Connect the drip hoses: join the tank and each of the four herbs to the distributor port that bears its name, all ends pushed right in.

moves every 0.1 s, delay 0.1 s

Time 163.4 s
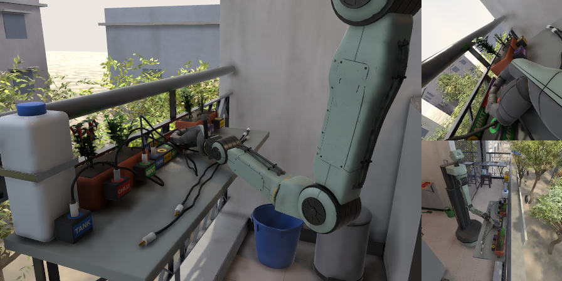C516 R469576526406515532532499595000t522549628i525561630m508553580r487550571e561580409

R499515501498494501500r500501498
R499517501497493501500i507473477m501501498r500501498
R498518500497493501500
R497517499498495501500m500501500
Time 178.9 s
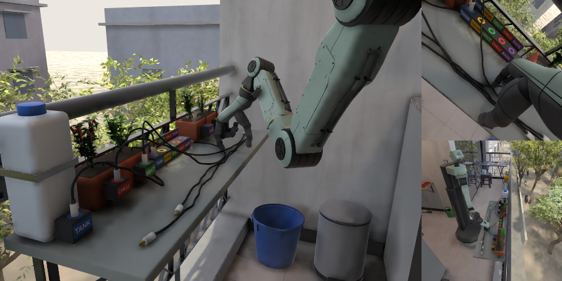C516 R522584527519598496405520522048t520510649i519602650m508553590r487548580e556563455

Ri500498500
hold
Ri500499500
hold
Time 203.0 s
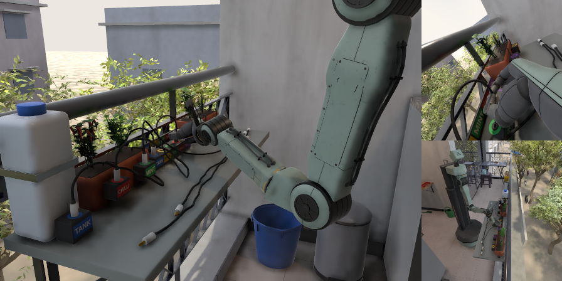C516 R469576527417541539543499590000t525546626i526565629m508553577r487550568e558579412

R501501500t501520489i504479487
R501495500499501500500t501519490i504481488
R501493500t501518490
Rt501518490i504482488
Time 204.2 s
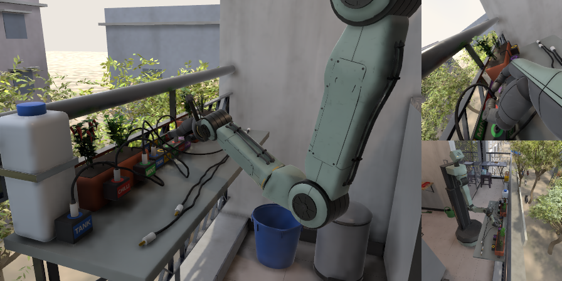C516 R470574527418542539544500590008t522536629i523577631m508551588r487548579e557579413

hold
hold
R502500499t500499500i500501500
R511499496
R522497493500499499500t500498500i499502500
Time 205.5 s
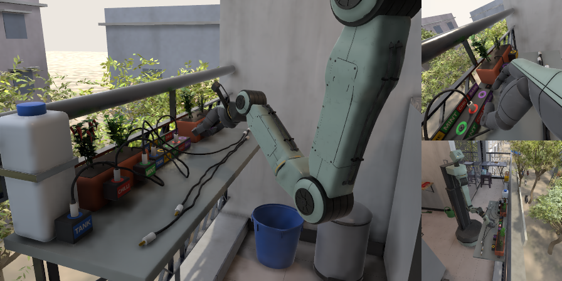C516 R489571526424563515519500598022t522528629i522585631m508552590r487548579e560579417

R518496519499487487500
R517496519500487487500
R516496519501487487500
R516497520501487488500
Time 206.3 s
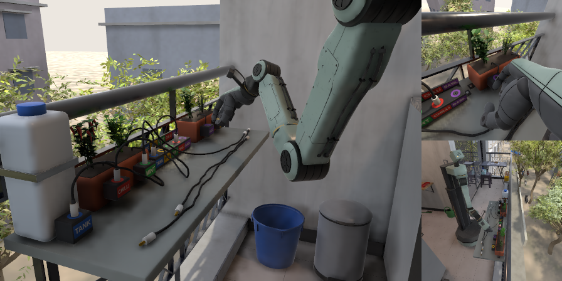C516 R506569542452587490478499597022t522528628i522585631m508552590r487548579e558568448

R514498521504487488500
R514499521505487488500
R514499521506488489500
R514499520507488489500
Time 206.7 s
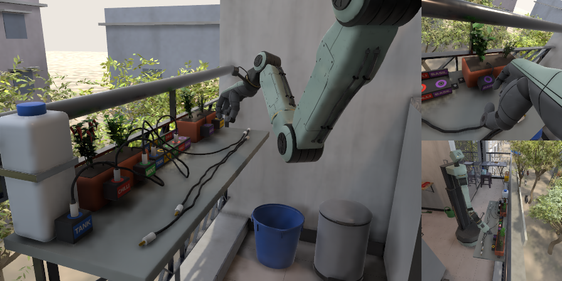C516 R513569551470595488459499591022t522528628i522585631m508552590r487548579e558560460

R514499520507488490500
R513499520507488490500
R513499520508487490500
R514500520508487490500
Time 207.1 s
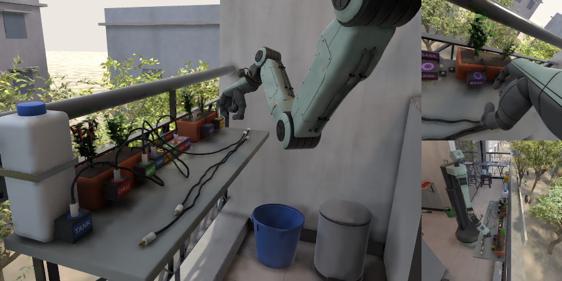C516 R520569560488599493442498581022t522528628i522585631m508552590r487548579e559554468

R514501521508488491500t500503500i500497499m500500499
R514502521509488492500t500501500i500498500m499500500
R513504519510488492500i500499500
R513505519510488493500t501505499i501495499m500500498r500500498
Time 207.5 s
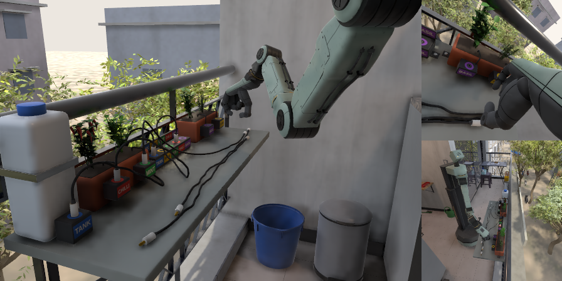C516 R527569570502600505427498568019t522529628i523583630m508552589r487548579e560549473

R513508518510488493500t501500500i500499500m501500500r500500501
R513510518511487493500t500503500i500496500r500500501
R511512515511487494500t499503501i500496501
R508514513511488495500
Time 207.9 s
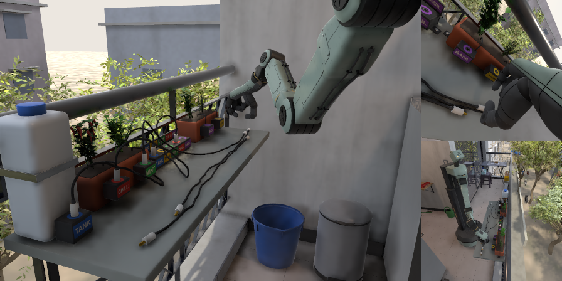C516 R533573579510597521415498552016t523531628i523581630m508552589r487548580e562547475

R506515509511488495500t500503500
R504515505511488496500t501501499i501497499r500500499
R502514502510490497500t501507497i501492496m500500497r500500497
R501512500507493498500t500501500i500501500m499500501r499500500
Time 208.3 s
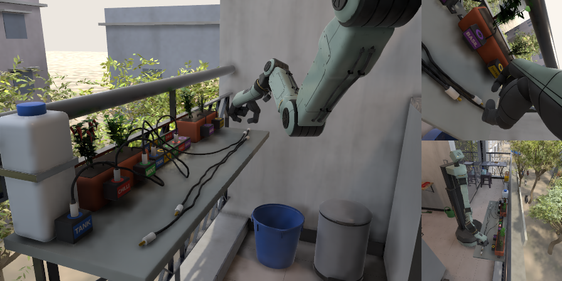C516 R536579584511592539406497535010t522535629i524576631m508552589r487548580e564549473

R500506500504496499500r500500501
Ri499504502
hold
hold
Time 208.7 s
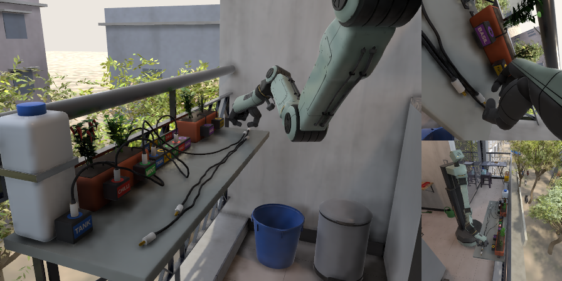C516 R536582585510588546404497528009t522536629i523577630m507552590r487548580e565551471

R500507500
R500514499
R500516497
R501514497
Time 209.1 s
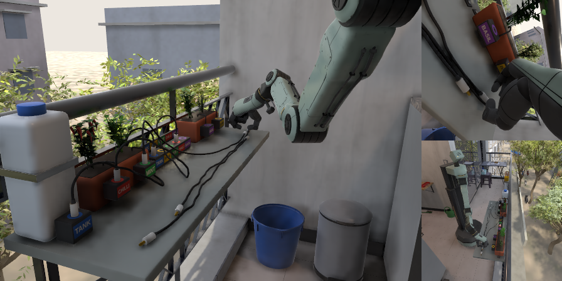C516 R536586584510588546404497528009t522536629i523577631m507552590r487548580e565552471

R505508496
R509503496
R511500497
R510500497
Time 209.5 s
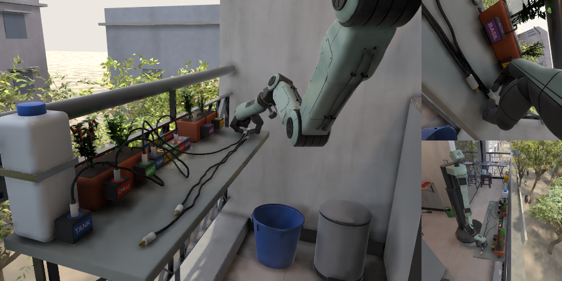C516 R538589583510588546404497528009t522536629i523577631m507552590r487548580e566554468

R501500500
R490500502
R485499504
R486499504
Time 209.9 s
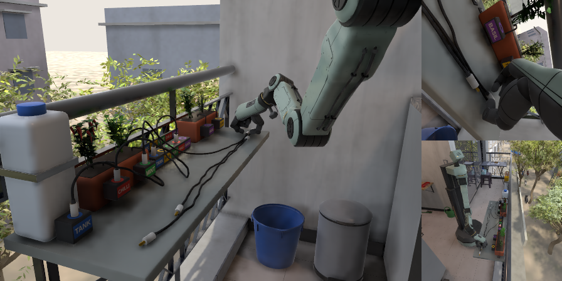C516 R537589583510588546404496528009t522536629i523577631m507552590r487548580e566554468

R487499504
R487500504
R486500504
R487499503
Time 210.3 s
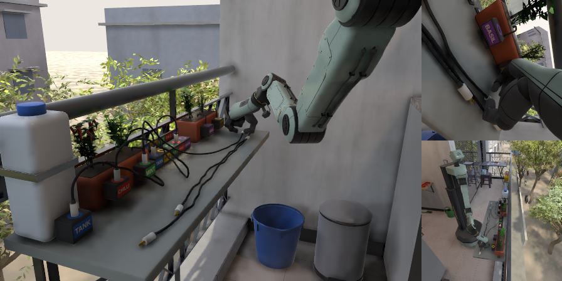C516 R532589585510588546404497528009t522536629i523577631m507552590r487548580e563552470

R495499501
R503500499
R505500499
hold
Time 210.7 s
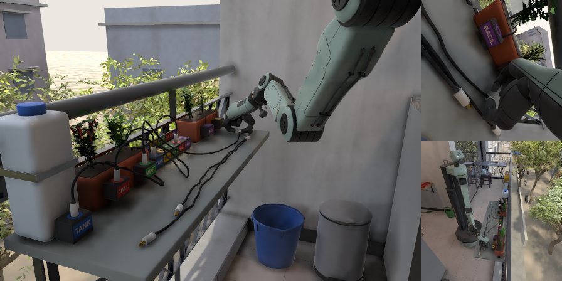C516 R530589585510588546404497528009t522536629i523577631m507552590r487548580e562552471

hold
hold
hold
R501502500500497500500
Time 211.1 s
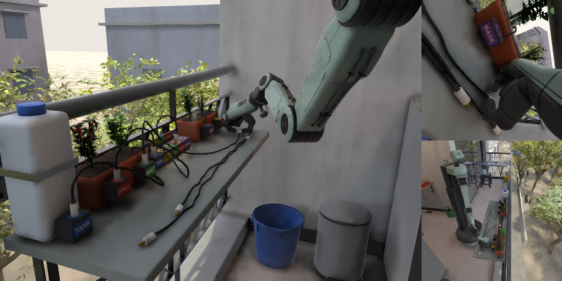C516 R530589585510588546404497528009t522536629i523577631m507552590r487548580e562552471

R502504501500493500500
R502505501500492500500
R501504500500492500500
R501503500500495500500
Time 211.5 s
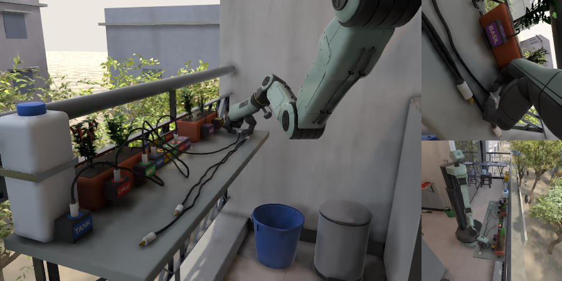C516 R531590586506588547402497519009t522536629i523577631m507552590r487548580e563550472

hold
hold
Rt500502500i500498500
Rt500505500i501495500
hold
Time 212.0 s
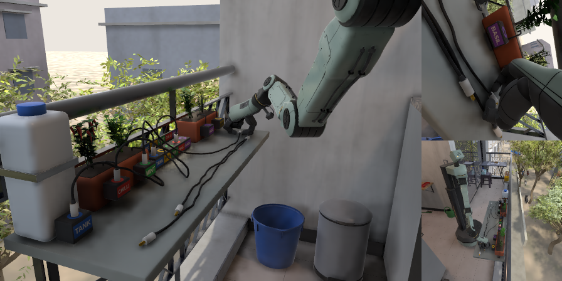C516 R531591586504588547401497516007t522537628i524576631m507552590r487548580e564549474

Ri501495500
Ri500495500
Rt500501500i500495500
Rt500500499i500498499m500500499
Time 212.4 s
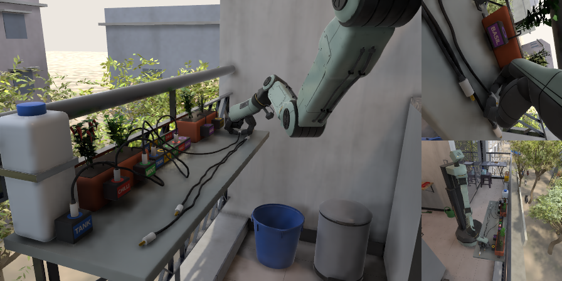C516 R531591586504588547401497516001t522541629i524570631m507552590r487548580e564549474

Rt501508496i501493496m501500497r500500497
Rt502515492i503487492m501500496r500500496
Rm500500496
Rt502514493m500500496r500500497
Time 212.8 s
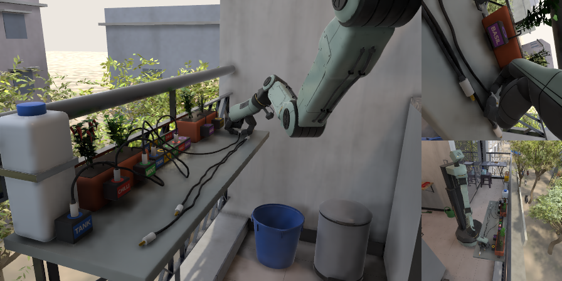C516 R531591586504588547401497516000t522541628i525569630m508552586r487548576e564549474

Rt502515493i502486492m500500496r500500497
Rt503516492i502484491m500500496r500500497
Rt503517492i501483491m500500496r500501497
Ri501483490m500500496r500501497
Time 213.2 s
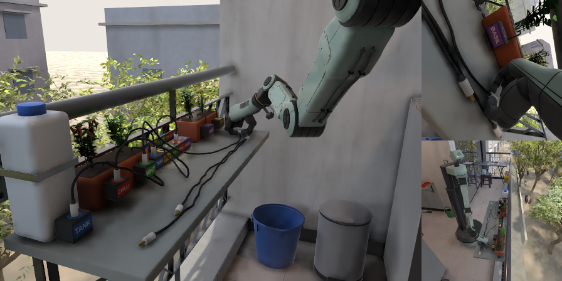C516 R531591586504588547401497516000t521542628i524569631m508552581r487548573e564549474

Rm500500496r500501497
R500500500
R499494499499501500500t503517490m500501498r500501498
R499488499497503501500
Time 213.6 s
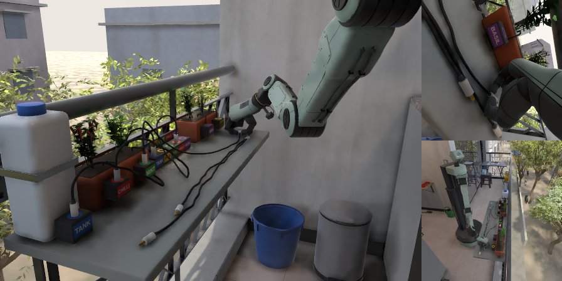C516 R531590586505588546401497516000t522542629i526569631m508552577r487550569e564549474

R498481499494507501500t503513493i502487492m500502499r500501498
R497479497491511502500t502509496i501491495m500501498r500501498
R495477494489513503500t502507497i500492496m500501499r499502499
R494475492488513503500
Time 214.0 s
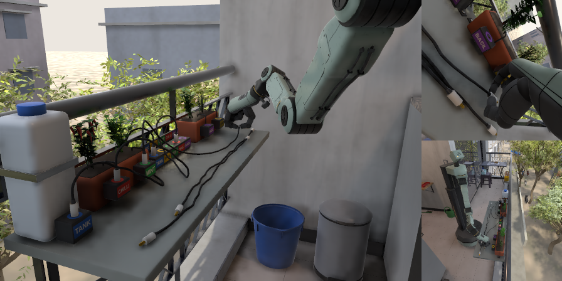C516 R530583584507593536404496529000t522542628i526569631m508554575r487551567e563547475

R493474490489513504500t502509495i500490494m500500501
R492475488489513505500t502509496i501491495
R491476486489513505500
R490477486489513505500t502511494i502490494r500499500
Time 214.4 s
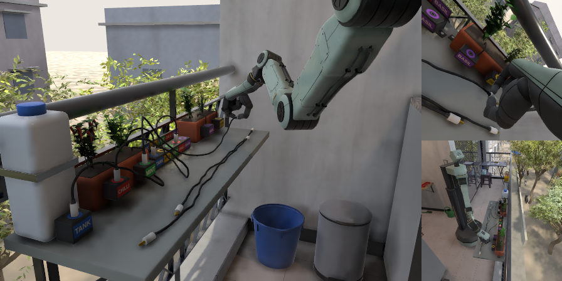C516 R527572578506598518412497548001t522541629i525569631m508554575r486552567e560545477

R489480484489513507500t502513493i502488493
R487482482490513507500t502514492i502487492
R486485480490513507500t503516491i503485491
R486487479490513508500t503518490i503484490
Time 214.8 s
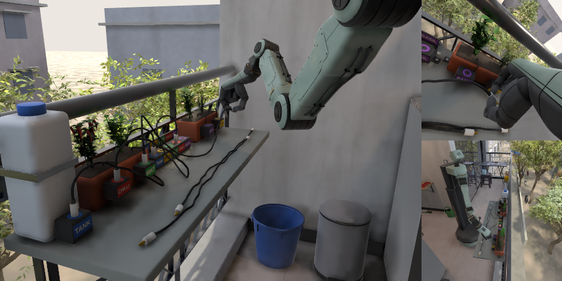C516 R521563570498600502424497565001t522541629i524569631m508554576r486552567e558545477

R486490478491513509500
R485492477492513509500
R484493476492513509500t504517492i500482489
R484494476492513510500
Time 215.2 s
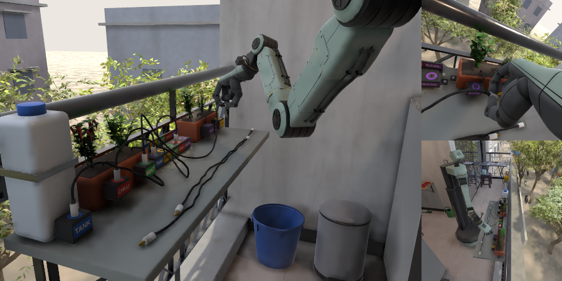C516 R514559560484598491439497579000t521543628i529568631m508554576r486552567e557549473

R484496476492513510500
R484497476493513510500
R484499476494513511500t504516492i504484490
R484500476495513512500t503515493i503485491
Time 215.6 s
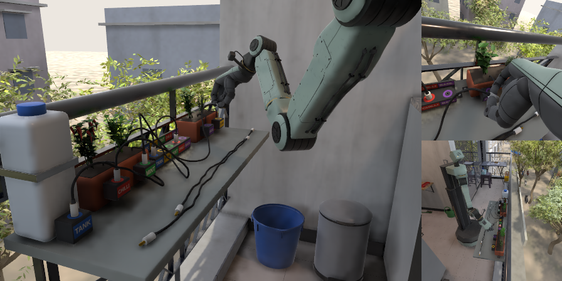C516 R506557549467593486457498590000t522543628i524568631m508554576r486552567e555556465

R484500476495513511500t503512494i503487492
R483500475495513511500t503508497i502491495m500500499r500501500
R483502475496513512500i499490494
R482503476497513512500t503510495i501488493
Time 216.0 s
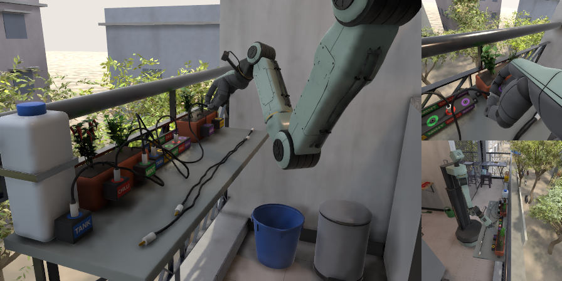C516 R498556538449585489477499597000t522543628i526568631m508554575r486552567e555564454

R482504477498513512500t502509496i501491495
R481505477499513512500t501508496m500500501
R481507477499514513500r500499500
R481507478500514513500t502509496
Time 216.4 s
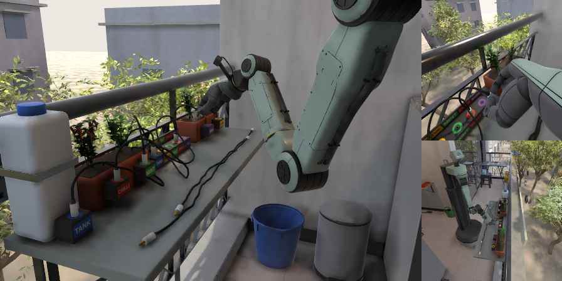C516 R489558529433574499497499600000t523542629i525568631m508554575r486552567e555572438

R480509480501513512500t502508496
R479511481501513512500t502509496
R478513482501513512500
R478514484502514512500t502511495i502489494
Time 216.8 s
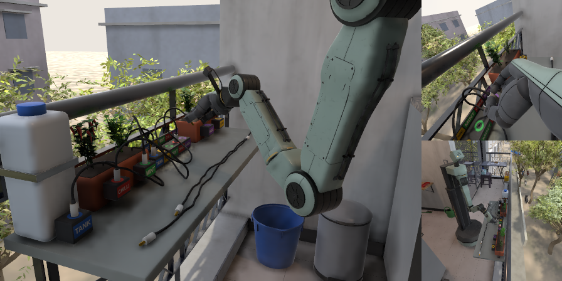C516 R479562520421559517521500598000t523542629i525568631m508554576r486552567e558578417

R479516486503514512500t502508496i502492495
R480516488504513512500t502510496i502490495
R483515492504512511500t502509496i502491495
R486514494504512510500t501508496
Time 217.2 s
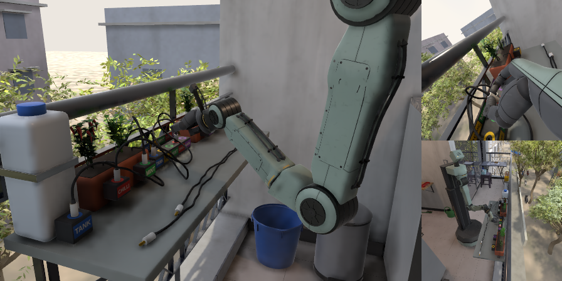C516 R471567515417545534538500593000t523542629i525568631m508554576r486552567e560580409

R489511496504512510500
R491509497504511509500
R495505499503507506500
R498502500502503503500
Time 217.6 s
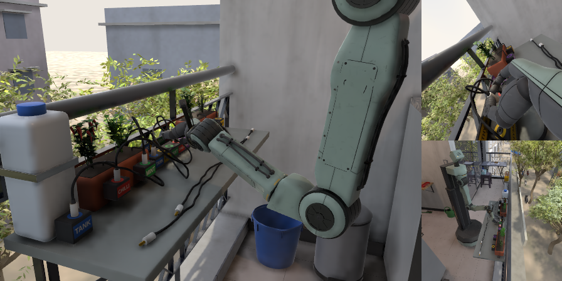C516 R466571514419531550552500585000t523542629i526568631m508554576r486552567e561580406

hold
hold
R500500500500500501500
R500502501501500505500
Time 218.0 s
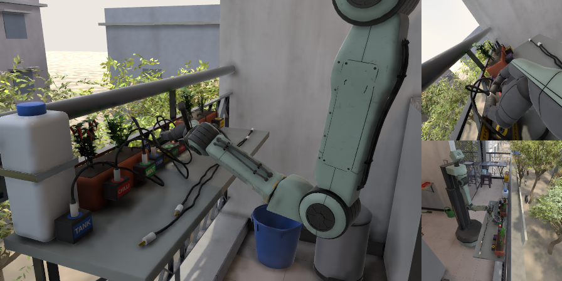C516 R466571514419529551554500584000t523542629i526568631m508554576r486552567e561580406

R500505502503500510500
R500507502504501512500
R499506501503501512500
R499503500502500508500
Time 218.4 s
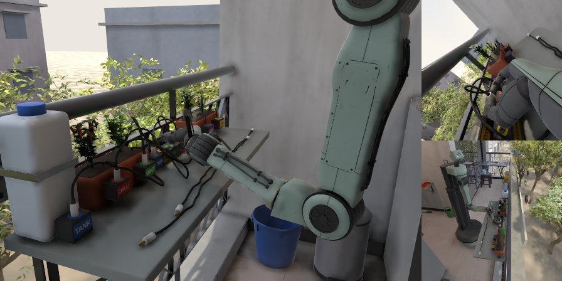C516 R466573515416515553554505584000t523542629i526568631m508554576r486552567e562580404

hold
hold
R501501499499500501500
R501503498
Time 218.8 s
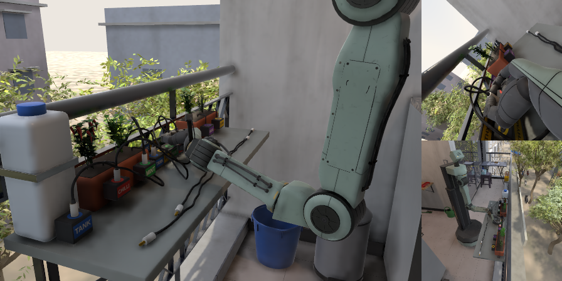C516 R466573515416510553554506584000t523542629i526568631m508554576r486552567e563580404

R500503499499501501500
R500503500
R500503500
R500503500
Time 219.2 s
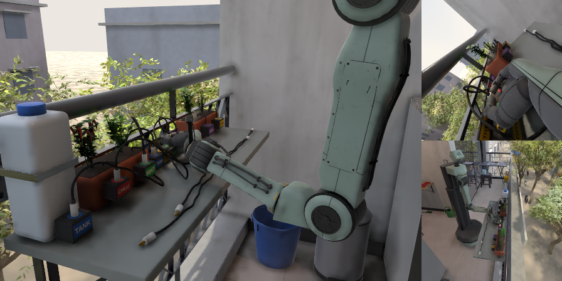C516 R466575515416510553554508584000t523542629i526568631m508554576r486552567e563580404

R500503500
R500503500
R500503500t502509496i501490494
Rt502511495i501489493
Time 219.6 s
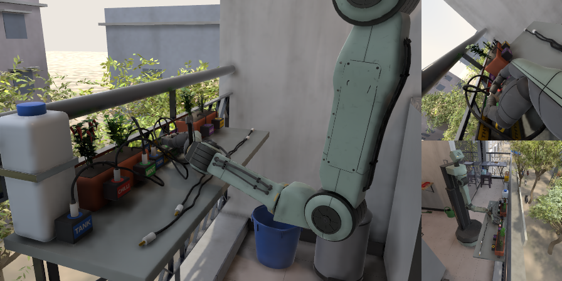C516 R466575515416509553554508584000t523542629i526568631m508554576r486552567e563580404

Rt501513494i502487493
Rt501515492i503485491
Rt501517491i502484490
Rt502519490i503482489
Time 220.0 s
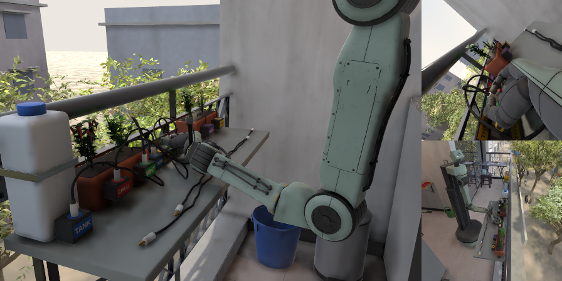C516 R466575515416510553554508584000t523542629i524568631m508554576r486552567e563580404

R500502500
R500503500
R500505500499500499500
R501505500496499495500
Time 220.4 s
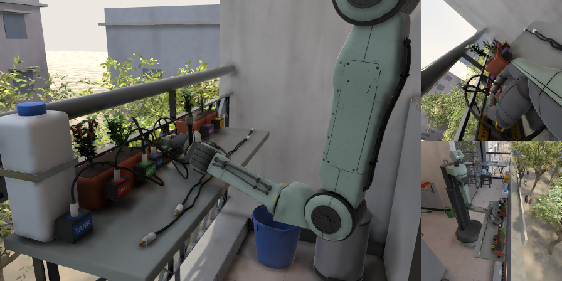C516 R466576515416510553554508584000t523543629i524568632m508554576r486552567e563580404

R502504500493499490500
R501503499492499488500
R501503499492499487500
R502503499492499487500
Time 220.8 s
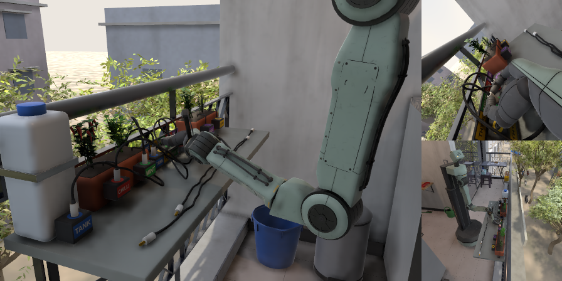C516 R466577515418526551554508584000t523543629i524568632m508554576r486552567e562580405

R502503498492500488500
R501504497495505493500
R501505497498512497500
R501505497499516499500
